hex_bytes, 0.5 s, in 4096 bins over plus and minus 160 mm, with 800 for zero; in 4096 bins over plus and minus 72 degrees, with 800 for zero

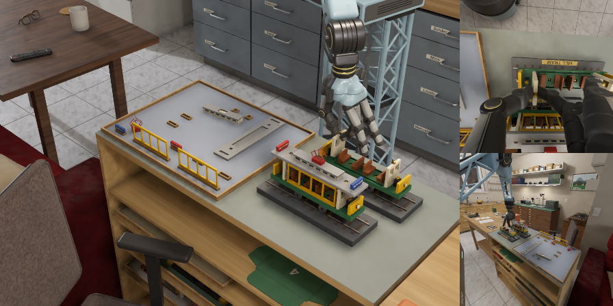R 280 948 1450, 3 100 -3, 72 -4 -69, 2, tips 0 -16 175, 30 102 174, 0 9 178, -30 94 177. Camera 1957, -1 57 82, 100 2 0

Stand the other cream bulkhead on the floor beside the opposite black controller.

7F07D185A7CA7F27FFFFF800800800800800800800800800800800800
